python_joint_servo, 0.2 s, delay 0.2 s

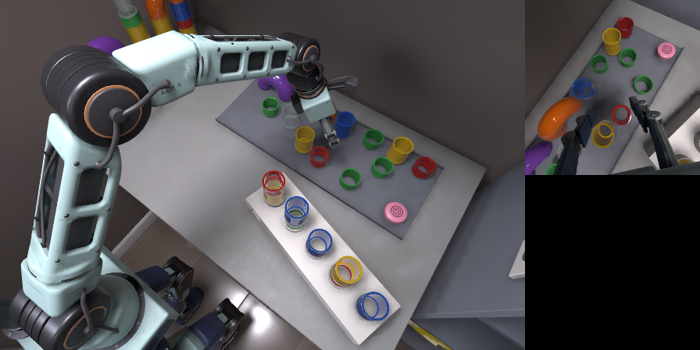R joints -5 40 -16 81 -6 44 41, 668 -135 153, 24 -27 -93, -69 -72 3, 70. Torso joints 390. Base. Camera 223 -290 827, 32 29 -90, 60 -80 -5
arm.servo_j([-0.082, 0.703, -0.283, 1.417, -0.096, 0.763, 0.707])
arm.gripper.move(0.070)
torso.move(0.390)
base.move(0.000, 0.000, 0.000)

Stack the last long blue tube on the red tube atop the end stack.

arm.servo_j([-0.132, 1.013, -0.377, 0.992, -0.089, 0.874, 0.967])
